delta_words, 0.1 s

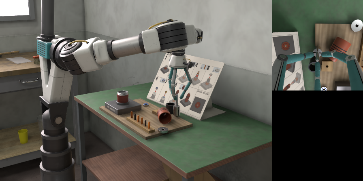R 191 486 1469, 0 100 0, -100 0 -5, 25, tips 0 -19 200, 16 9 200, -16 9 200. Camera 1424, 0 30 96, 100 0 0

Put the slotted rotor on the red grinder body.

R down 3 tipaway 0 open 1t500500500i500500500m500500500
